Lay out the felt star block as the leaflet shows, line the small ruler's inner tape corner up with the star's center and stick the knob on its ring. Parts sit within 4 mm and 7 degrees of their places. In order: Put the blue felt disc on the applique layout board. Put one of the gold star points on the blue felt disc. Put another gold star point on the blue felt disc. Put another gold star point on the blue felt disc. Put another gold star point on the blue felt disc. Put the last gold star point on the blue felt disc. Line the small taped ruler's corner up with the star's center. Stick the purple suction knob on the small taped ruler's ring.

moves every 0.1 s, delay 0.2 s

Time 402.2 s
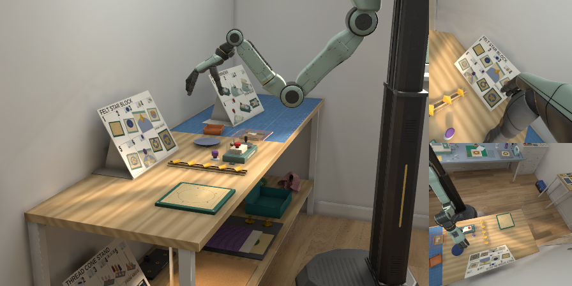C517 R492614829500600500400500505115t519487648i527625649m505626650r484626645e584616825

hold
Rt500498500i500503499m500501500
Rt500490496i500512494m500507496r500503498
Rt499481490i500519489m500514491r500512493
Rt500476484i500523483m500523484r500522485
Rt501479483i500519482m500521483r500523483
Rt502488488m500512489r500514488
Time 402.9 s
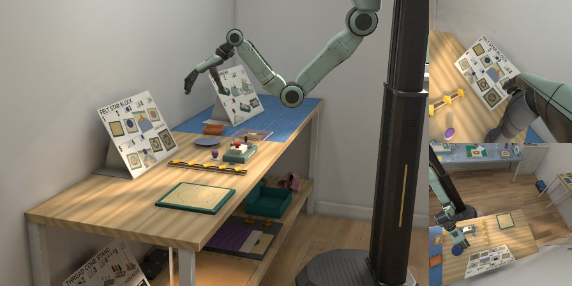C517 R492614829500600500400500505115t519468638i527643639m505640641r484638638e584616825

Rt498495494i500506493m500507492r500507493
Rt499498497m500504496r500505495
Rt499500500i500499501m500501500r500501499
R500500503t501505503i500495505m500495505r500495505
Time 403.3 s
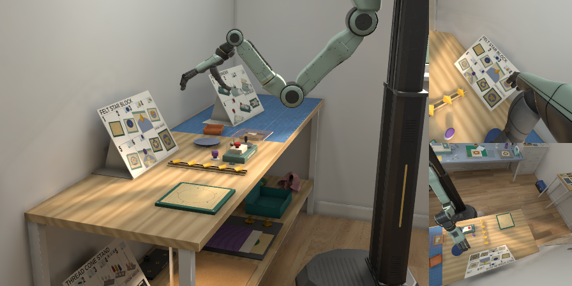C517 R492614829500600500400500505115t519456626i527655626m505655627r484654624e584616825

R501501507500501502500t501507508i500492508m500491509r500490509
R501504515500502504500t500510510i500490509m500490510r500489510
R502508525501502506500t500511509i500489509m500489509r500489509
R503513533501504508500t500512507i500489508m500489508r500495504
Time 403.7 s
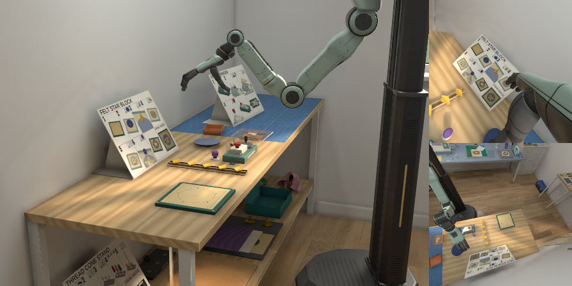C517 R492614832497600500400497507115t520464633i527647634m505647636r484646632e586617827

R503519538501505510500i500495504m500494504r500495504
R503526539502506510500t500505503i500495504m500496503r500496503
R503532536502506509500i500499501m500499500
R502537532501506507500t500496498i500495502m500497501
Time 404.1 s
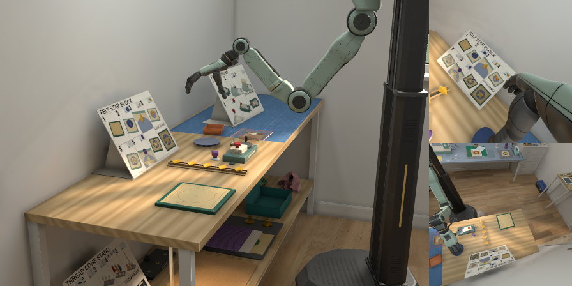C517 R493621846486599502402485512115t520475641i527638641m505637643r484639638e594622830

R502541528501507504500t500493495i500499500m500499500
R501544522500507499500t500498498
R499546518498506496500t500504502i500501500
R498548514497506493500t500510504i500497501m500499500
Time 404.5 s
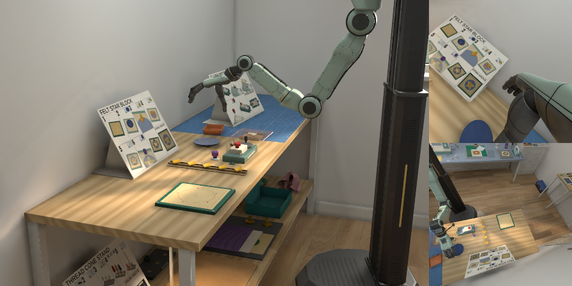C517 R493640861479598505405479523115t520472638i527635643m505635644r484636640e608630832

R498549511497506491500t500517506i500490504m500495502
R498545507497506491500t500500501i500501500m500501500
R499539504497505491500t500501500i500500501m500500501
R499530502498503493500t500492498i500505498m500503499
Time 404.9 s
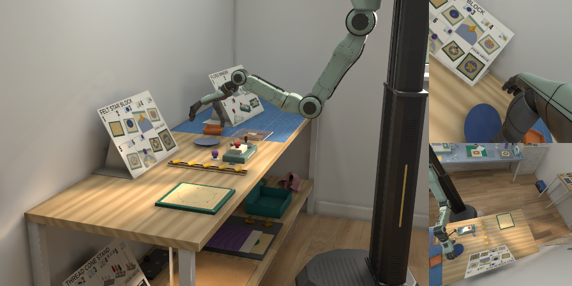C517 R493661866492600501406492532115t519485644i527630645m505633645r484636640e606629833

R499519501499502496500
R500510500499501498500t500496499
R500504499
Ri500501500
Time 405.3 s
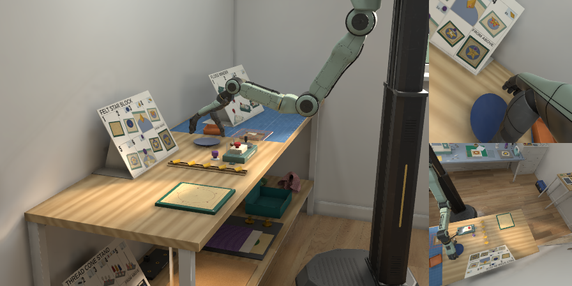C517 R493671867500600498407501536115t519477642i527635643m505636644r484636640e604628834

hold
hold
R500503500
R499507500
R499512500500500499500
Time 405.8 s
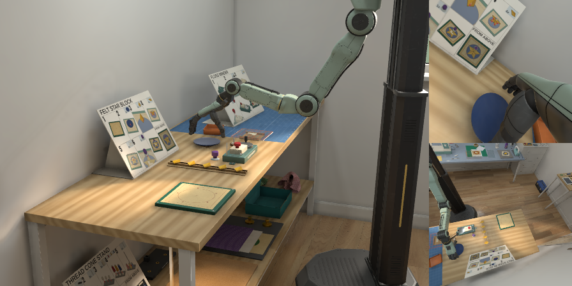C517 R493672867500600498407500536115t520477642i527636643m505636644r484636640e604628834

R499515499
R499514499
R500509500
R500504500
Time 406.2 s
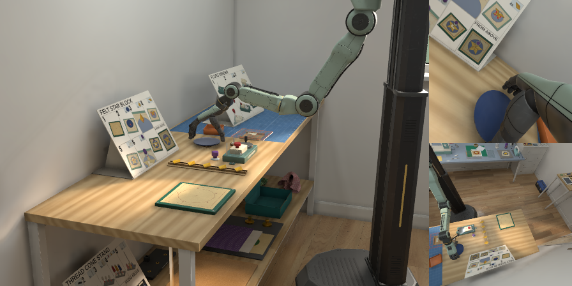C517 R493678866501600498407502536115t519477642i527636643m505636644r484636640e603628834

R500501500
hold
Rt500502501i500496502m500498501r500497502
Rt500506503i500493504m500495503r500494504
Rt500509505i500490505m500492505r500491505
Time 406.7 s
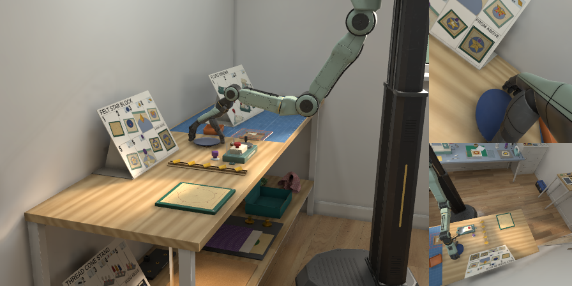C517 R493679866501600498407501536115t519477642i527635644m505635644r484636640e604628834

Rt500510505i500494503m500490505
Rt500503502i500495503m500495503r500494502
Rt500499500i500501500m500496501
Rt500502501i500499500m500501500r500496500
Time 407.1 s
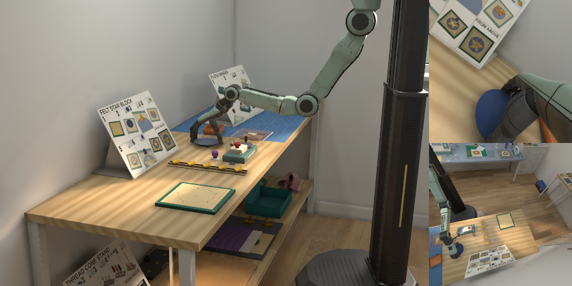C517 R493679866501600498407501536115t519485647i527627648m505627649r484627645e604628834

hold
Rt500504501i500501499
hold
hold
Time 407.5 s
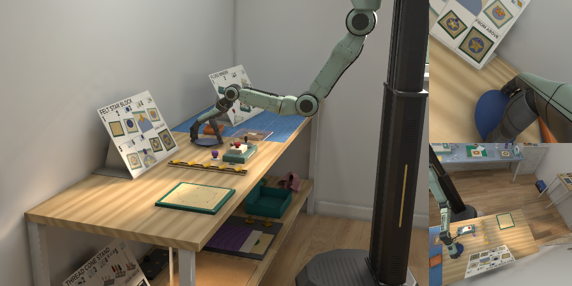C517 R493678866500600498407501536115t519484646i527625649m505628649r484622645e603628834

Ri500502499
hold
R500500500
R501496500500500501500
R501490500501500503500
R501482500502500505500
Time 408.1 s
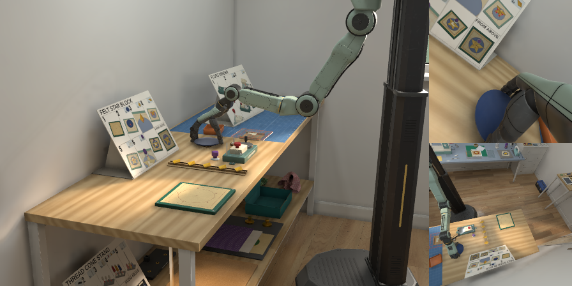C517 R493678866500600498407501536115t519484646i527625649m505628649r484622645e604628834

R501474499503500508500
R502467499504500510500
R502465499504501511500
R502468499504501511500
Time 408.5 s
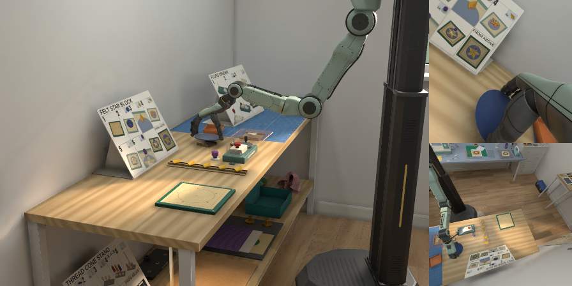C517 R493671866492600501407492536115t519484646i527625649m505628649r484622645e608630832

R501474500503500509500
R500482500502500505500
R500489500501500502500
R500496500
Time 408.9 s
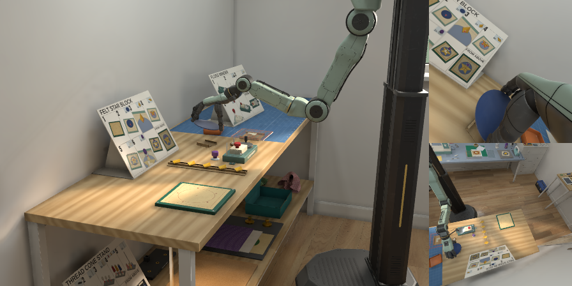C517 R493656867475597507410474535115t519484646i527625649m505628649r484622645e614633830

R500499500
hold
hold
hold
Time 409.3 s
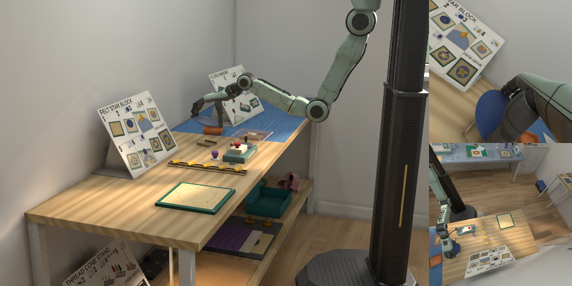C517 R493654866475596508410474535115t519484646i527625649m505628649r484622645e614633830

B500500503
B500500508
B500500515
B500500520
R500499499 B500500525
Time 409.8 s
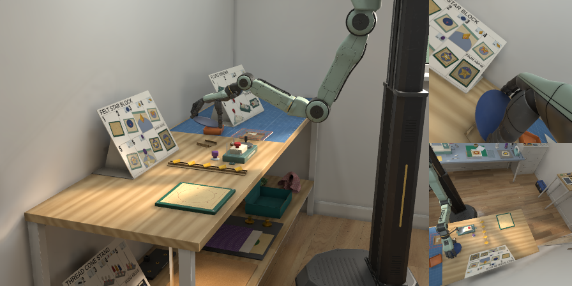C517 R492654862475596507409474533115t519484646i527625649m505628649r484622645e614633829

B500500530
R500500499 B500500535
B500500540
R500500499 B500500544
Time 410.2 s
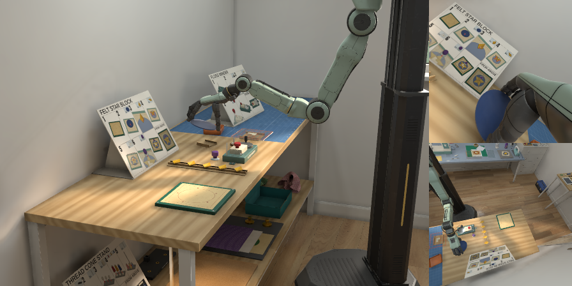C517 R489654846474596505407474525115t519484646i527625649m505628649r484622645e613633823

B500500548
B500500552
R500500499 B500500556
B500500559
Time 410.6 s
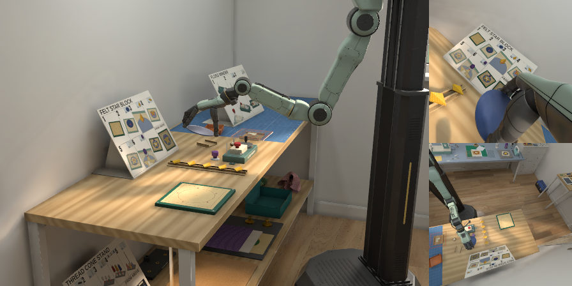C517 R486654818474596501404474511115t519484646i527625649m505628649r484622645e613633815

B500500562
B500500564
R500500500500499501500 B500500565
B500500566
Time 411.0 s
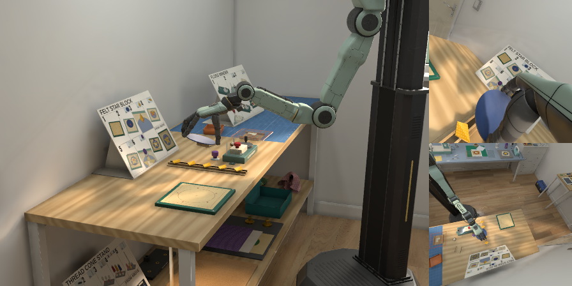C517 R488654788474596497404474495115t519484646i527625649m505628649r484622645e613633807

B500500568
B500500569
B500500569
B500500568
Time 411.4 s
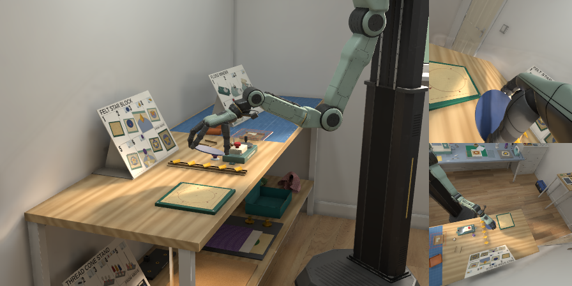C517 R500654746475596490408473471115t519484646i527625649m505628649r484622645e618633793

B500500567
B500500566
B500500564
B500500563
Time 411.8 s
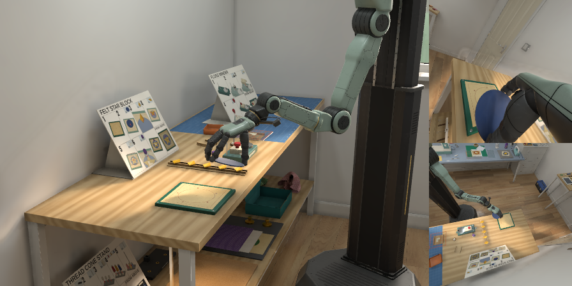C517 R519654712477596485416473453115t519484646i527625649m505628649r484622645e624633782

B500500560
B500500557
B500500553
B500500549
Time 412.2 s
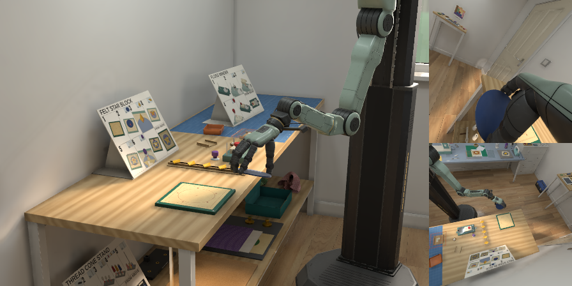C517 R541654686480596481426473438115t519484646i527625649m505628649r484622645e632633774

B500500545
B500500542
B500500537
R499499501 B500500532
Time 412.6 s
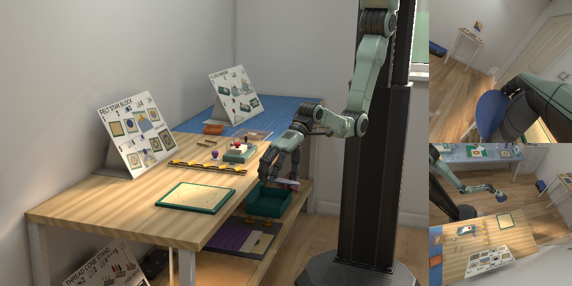C517 R561654668483596479436473428115t519484646i527625649m505628649r484622645e638633769

B500500526
B500500521
B500500516
R499500501500501499500 B500500511
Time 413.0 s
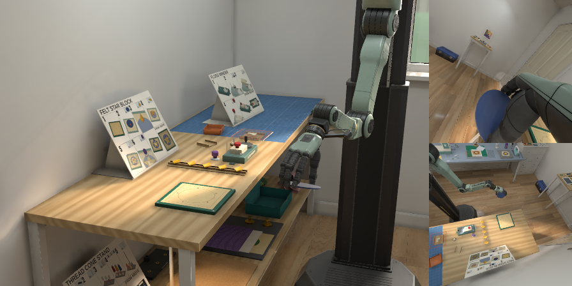C517 R574654660485596477442473423115t519484646i527625649m505628649r484622645e642633767

hold
R499500500500500500500 B503500500
B510500496
R500501499 B518500492
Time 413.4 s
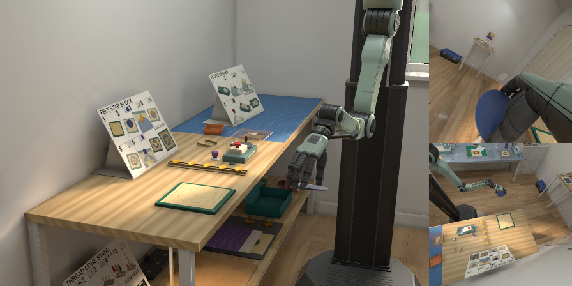C517 R577654658486596477443473422115t519484646i527625649m505628649r484622645e643633765

B526500489
B534500486
B542499484
B548499481
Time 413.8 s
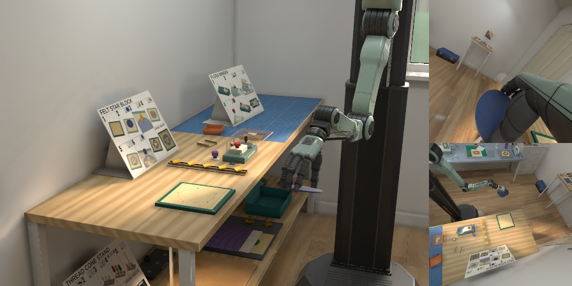C517 R568654650485596477441473424115t519484646i527625649m505628649r484622645e638633756

B552499481
B556499479
R499500500 B559499478
B560499477
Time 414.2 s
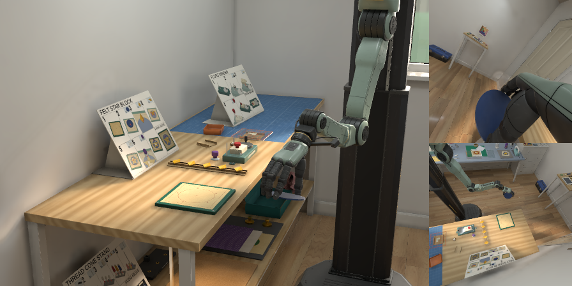C517 R550654635484596478436473428115t519484646i527625649m505628649r484622645e626633737

B560499477
B559499477
B557499478
B553499479
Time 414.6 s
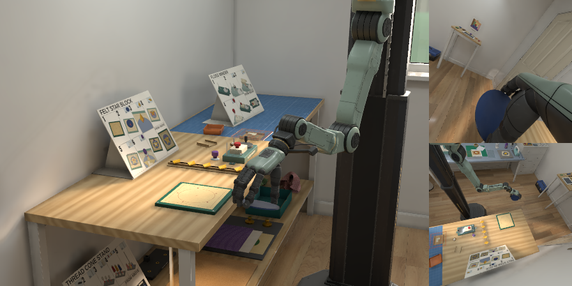C517 R529654619482596480431473432115t519484646i527625649m505628649r484622645e612633715

B548499482
R501499500 B543499484
B536499487
R501499501 B528499490
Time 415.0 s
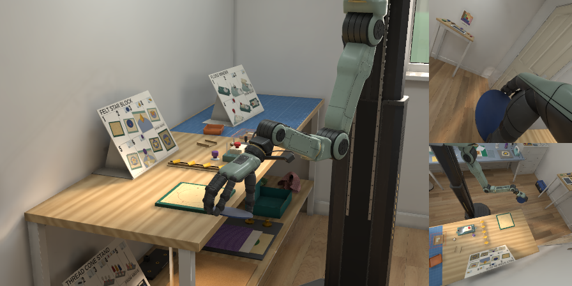C517 R510654607481596481427473437115t519484646i527625649m505628649r484622645e598633698

B520500494
B511500497
hold
hold
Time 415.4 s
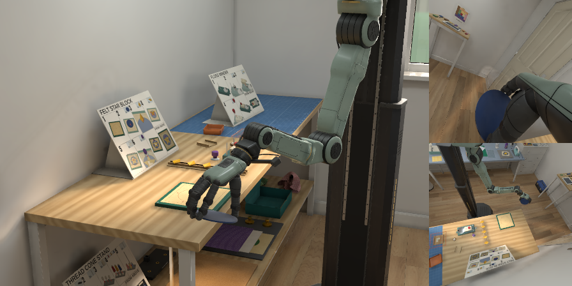C517 R502654602481596481426473438115t519484646i527625649m505628649r484622645e593633691

hold
hold
hold
B502500500
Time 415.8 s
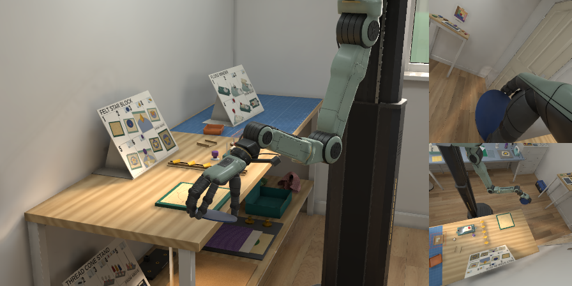C517 R502654602481596481426473438115t519484646i527625649m505628649r484622645e593633691

B508500498
B518500495
B530500491
B540500489
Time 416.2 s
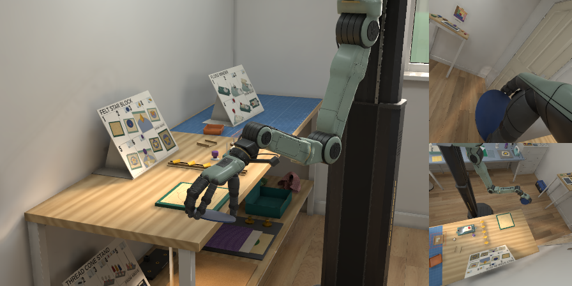C517 R499653601480596481426473439115t519484646i527625649m505628649r484622645e590633688

B547499487
B552499485
B555499485
B556499485
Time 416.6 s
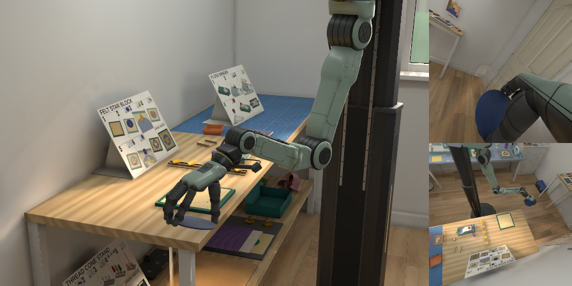C517 R483654589480596482423473442115t519484646i527625649m505628649r484622645e577633673

B555499485
B552499486
B546499487
B539500490
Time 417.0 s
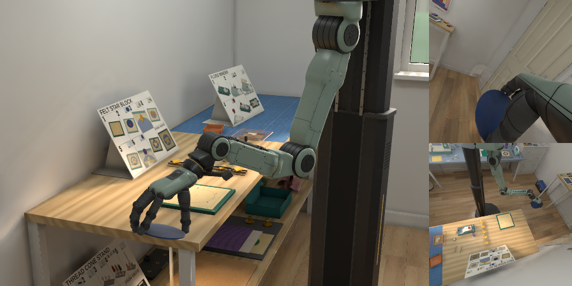C517 R462654575479596483420473446115t519484646i527625649m505628649r484622645e561633655

B530500493
B519500494
B508500497
hold
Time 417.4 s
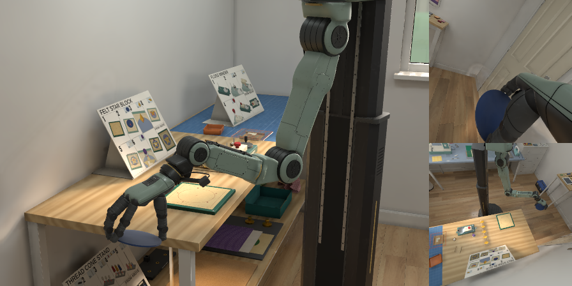C517 R451654568479596484419474448115t519484646i527625649m505628649r484622645e552633645

hold
R500498506
R499499512499502501500
R498499524499504502500
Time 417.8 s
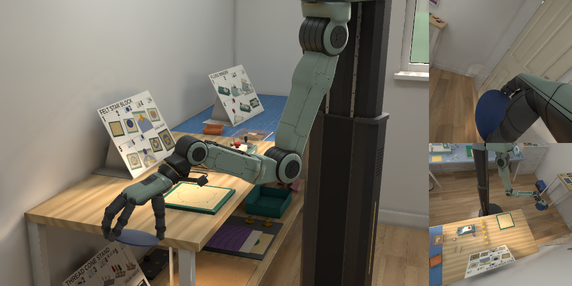C517 R451653569478596484419473448115t519484646i527625649m505628649r484622645e552633646

R499498535498506503500
R500497544497508504500
R501498549497509504500
R501500550498509504500
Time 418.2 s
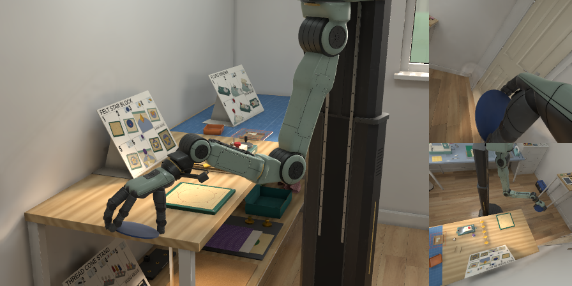C517 R450653581474595483417469455115t519484646i527625649m505628649r484622645e556636650

R502502550498510503500
R504502551498510503500
R505501551499510502500
R506502551500510501500
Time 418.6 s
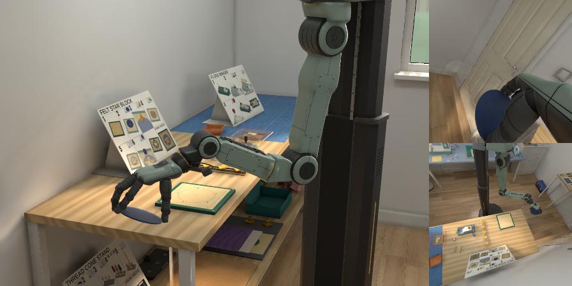C517 R451653607465592483413462470115t519484646i527625649m505628649r484622645e570640662

R508503550501510501500
R509503550501510500500
R510503550501510499500
R512504549501511499500
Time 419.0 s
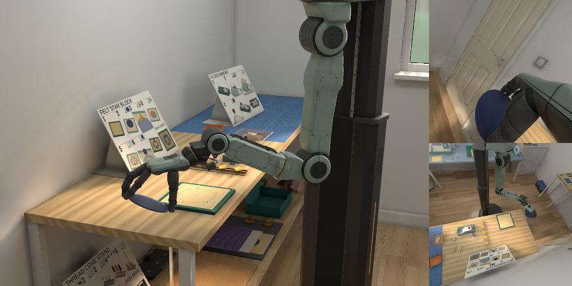C517 R454653629462592488410460484115t519484646i527625649m505628649r484622645e581640667

R514505549501511499500
R515505548501510499500
R516505548502510499500
R517506547502510498500
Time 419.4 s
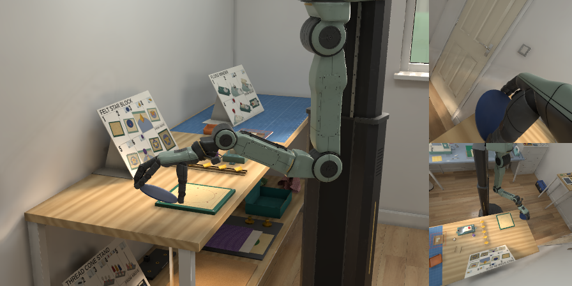C517 R459655649462592493408461497115t519484646i527625649m505628649r484622645e589640668

R518507546501510496500
R519508546501511494500
R520510545501511492500
R521511545500510490500
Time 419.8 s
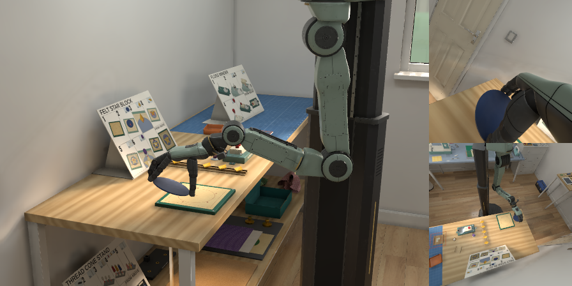C517 R469658672466594500407466512115t519484646i527625649m505628649r484622645e599639666

R521512543500510489500
R519515540499510487500
R518518536497509485500
R515520529497507486500
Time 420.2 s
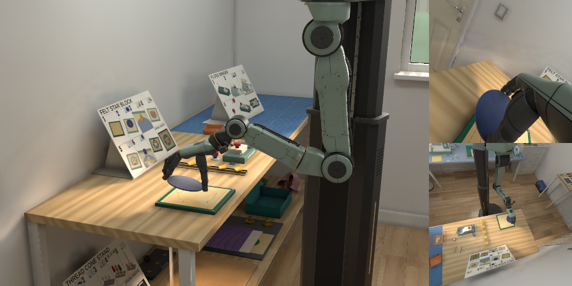C517 R478663689479598502405479525115t519484646i527625649m505628649r484622645e599639663

R510519522498505489500
R506515514499503492500
R504510507499502495500
R502505502
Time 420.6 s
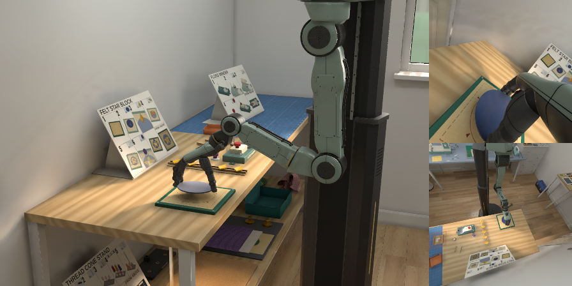C517 R484671701497600498406498535115t519484646i527625649m505628649r484622645e592640663

hold
R500500500
hold
hold
hold
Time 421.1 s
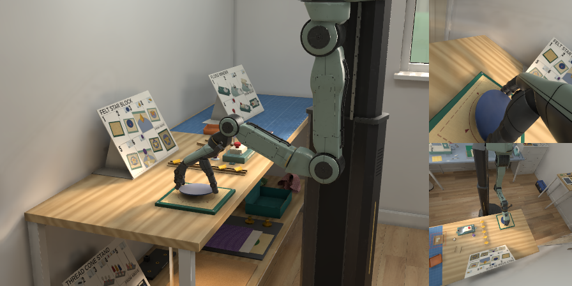C517 R485673702500600498407501536115t519484646i527625649m505628649r484622645e591640664

hold
R499500500
hold
R500500500
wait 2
R499502499
R499504498
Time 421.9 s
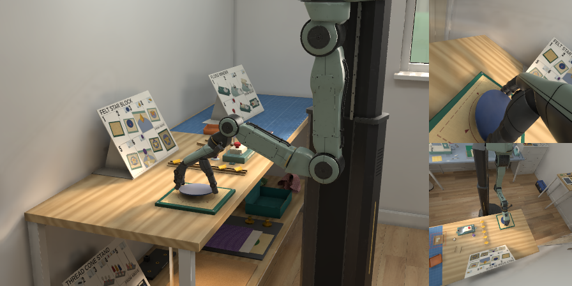C517 R485673702500600498407501536115t519484646i527625649m505628649r484622645e591640664

R499505497501500500500
R499506497
R500505498
R500503500t500503501i500503499
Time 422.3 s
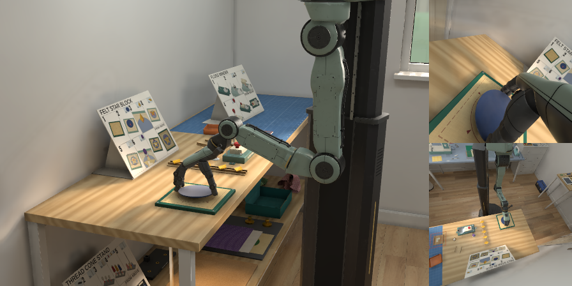C517 R484675701500600499407501536115t519484646i527625649m505628649r484622645e591640664

R500502500t500501500i500501500
Rt500499500
Rt500499499m500501499r500501500
R500500500t500499499i500501500m500502499r500502500
